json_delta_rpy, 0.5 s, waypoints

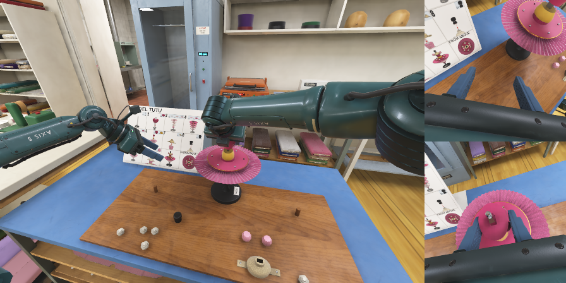R 610 124 254, 71 -1 -70, 1 -100 1, 46. L 525 360 214, 50 -49 -71, -70 -72 0, 70. Base. Camera 116 27 526, 83 27 -49, 30 -95 0

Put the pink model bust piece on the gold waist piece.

{"right": {"position": {"x": -3.8, "y": 2.1, "z": -1.3}, "rotation": {"roll": 0.3, "pitch": 0.6, "yaw": 0.0}, "grip": 0.55}, "left": {"position": {"x": -26.0, "y": -27.4, "z": -39.1}, "rotation": {"roll": 8.7, "pitch": 8.7, "yaw": 10.5}, "grip": 0.43}, "base": {"forward": -0.1, "left": 0.0, "turn_left": 0.0}}
